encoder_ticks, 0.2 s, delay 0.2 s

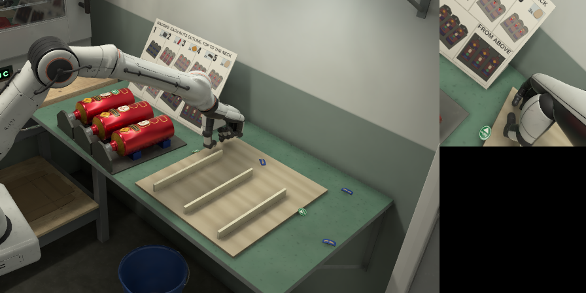R joints 7 37 79 11 34 -42, 817 -32 22, 2 -3 -100, 98 20 1, 8, tips 24 46 155, 25 88 157, 9 62 106, -14 57 94, -30 56 85. Torso joints 467. Base. Camera -87 -1138 949, 53 65 -55, 80 -60 7
2123,2465,2948,2174,2432,1572,8,24,46,155,25,88,157,9,62,106,-14,57,94,-30,56,85,467,0,0,2048

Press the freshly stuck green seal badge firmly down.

2135,2492,2933,2237,2429,1521,9,24,44,155,25,90,157,9,62,106,-14,57,94,-30,56,85,467,0,0,2048
